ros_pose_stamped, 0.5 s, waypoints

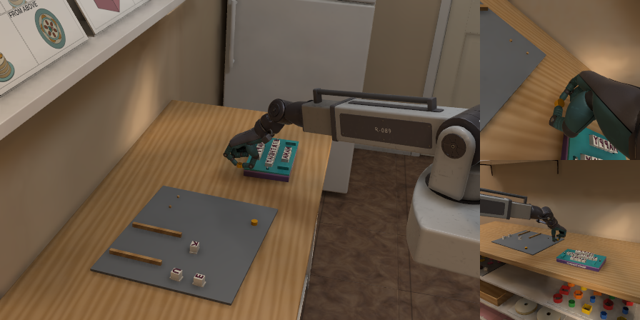R 669 -203 870, 2 0 -100, 100 1 2, 0, tips 18 33 104, 18 61 104, 7 33 73, -8 29 66, -17 31 59. Base. Camera 90 1362 1753, 31 -83 -46, -93 -37 5
pose: {position: {x: 0.6689, y: -0.2035, z: 0.8698}, orientation: {x: 0.702, y: 0.712, z: 0.008, w: 0.008}}
gripper: {position: 0.0000}
thumb: {thumb_x: 0.0182, thumb_y: 0.0325, thumb_z: 0.1039}
index: {index_x: 0.0185, index_y: 0.0608, index_z: 0.1044}
middle: {middle_x: 0.0065, middle_y: 0.0326, middle_z: 0.0731}
ring: {ring_x: -0.0081, ring_y: 0.0290, ring_z: 0.0664}
little: {little_x: -0.0171, little_y: 0.0311, little_z: 0.0586}
base: {forward: 0.0000, left: 0.0000, turn_left: 0.000}

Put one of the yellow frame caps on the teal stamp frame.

pose: {position: {x: 0.6675, y: -0.2046, z: 0.8707}, orientation: {x: 0.702, y: 0.712, z: 0.008, w: 0.008}}
thumb: {thumb_x: 0.0162, thumb_y: 0.0345, thumb_z: 0.1019}
index: {index_x: 0.0188, index_y: 0.0556, index_z: 0.1020}
middle: {middle_x: 0.0064, middle_y: 0.0325, middle_z: 0.0736}
ring: {ring_x: -0.0083, ring_y: 0.0290, ring_z: 0.0644}
little: {little_x: -0.0158, little_y: 0.0304, little_z: 0.0604}
base: {forward: -0.0483, left: -0.0869, turn_left: 0.000}
